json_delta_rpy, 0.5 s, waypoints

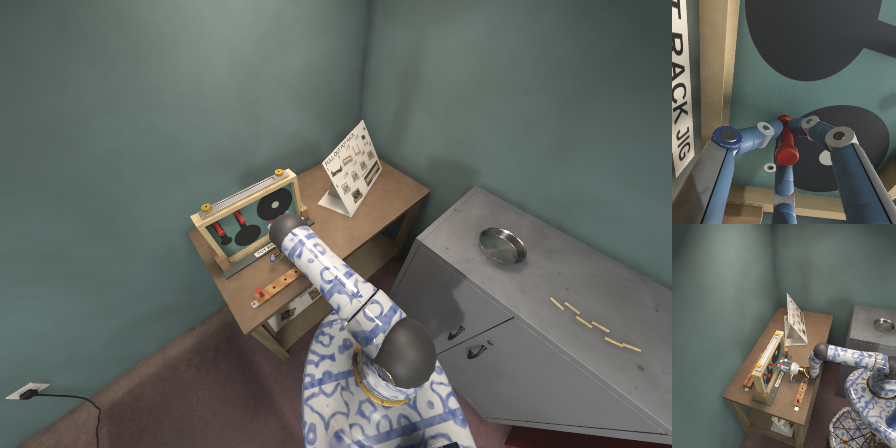R 643 256 92, 88 48 4, 9 -24 97, 7, tips 0 -10 146, 11 7 146, -10 6 146. Base. Camera 14 134 834, 61 -14 -78, -22 -97 0

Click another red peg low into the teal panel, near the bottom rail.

{"arm": {"position": {"x": -0.7, "y": -0.4, "z": -0.2}, "grip": 0.09, "thumb": {"thumb_x": 0.0, "thumb_y": -3.1, "thumb_z": -0.2}, "index": {"index_x": 2.8, "index_y": 2.1, "index_z": 0.2}, "middle": {"middle_x": -1.9, "middle_y": 1.6, "middle_z": 0.0}}, "base": {"forward": -0.1, "left": -0.1, "turn_left": 0.0}}
